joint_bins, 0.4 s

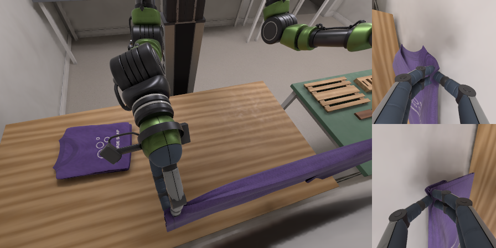R joints 10 38 83 22 -39 157, 856 -311 1346, 70 0 -72, -71 -11 -69, 0, tips 0 -11 145, 12 5 146, -12 6 146. L joints 10 38 83 23 -39 156, 858 312 1345, 70 0 -71, 71 -11 70, 0, tips 0 7 144, 12 -7 146, -12 -7 146. Torso joints 844. Base. Camera 892 -325 1663, -49 22 -84, 29 95 8

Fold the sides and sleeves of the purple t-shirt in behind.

128 128 127 129 128 128 0 128 128 128 128 128 128 128 128 128 128 128 128 128 128 128 1 128 128 128 128 128 128 128 128 128 128 128 128 128
